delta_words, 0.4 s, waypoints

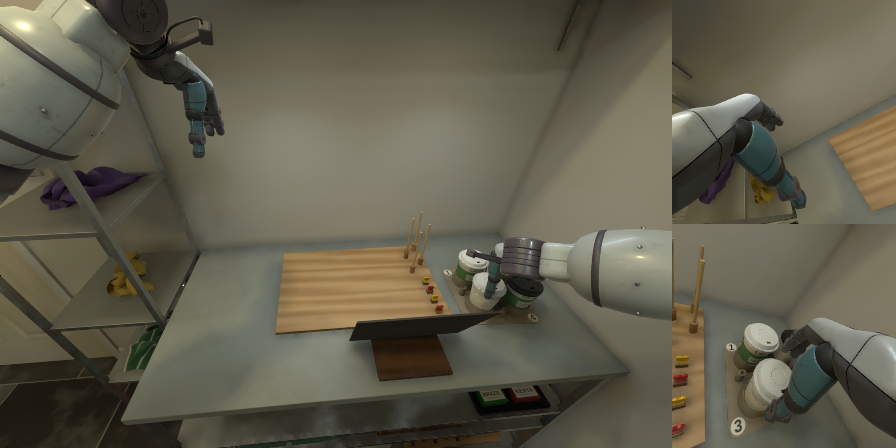R 473 597 553, 10 99 12, 56 -15 81, 101, tips 21 -3 153, 34 119 155, 9 119 154. L -277 184 575, 0 100 0, 12 0 -99, 119, tips 22 14 152, 30 -130 154, 6 -130 154. Base. Camera 747, 0 58 81, 100 0 0

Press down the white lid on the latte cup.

R up 18 tipaway 0 open 1t500500500i500500500m500501500 L right 0 B500500500
